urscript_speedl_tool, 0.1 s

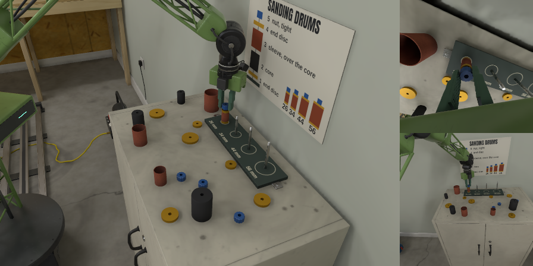R 93 589 951, 0 100 0, 86 0 -51, 25. Base. Camera 656, 1 59 81, 100 -1 0

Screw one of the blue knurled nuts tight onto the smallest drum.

speedl(in_tool([0.000, 0.000, 0.000, 0.00, 0.00, -0.46]), a=5)
rq_move(156)
set_base([0.000, 0.000, 0.00])
